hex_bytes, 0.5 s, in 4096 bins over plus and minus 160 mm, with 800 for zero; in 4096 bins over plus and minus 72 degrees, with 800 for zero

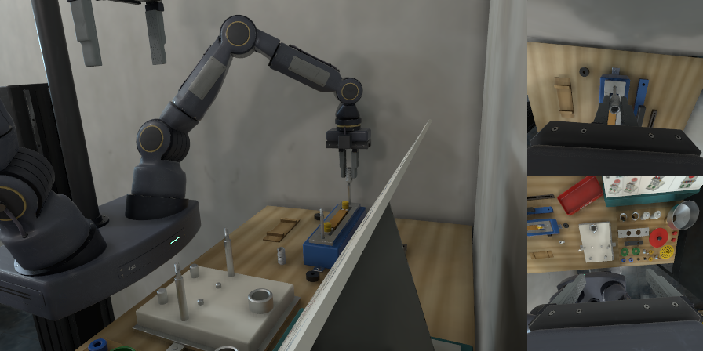R -181 -33 549, 0 100 0, -44 0 -90, 110. L 215 288 1036, 0 100 0, 89 0 -45, 18. Base. Camera 445, -2 26 97, 100 7 0

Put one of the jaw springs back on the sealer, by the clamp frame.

7FC8017FF8008008000007FA7FB968800800800DE4800800800
